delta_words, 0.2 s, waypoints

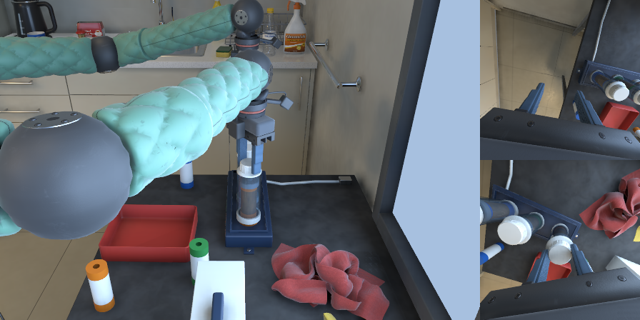R 21 443 788, 0 100 0, 59 0 -81, 41. L 21 392 1131, 0 100 0, 0 0 -100, 59. Camera 1416, 0 48 88, 100 0 0

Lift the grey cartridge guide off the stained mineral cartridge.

R right 1 ccw 10 close 10 L right 0 tipaway 0
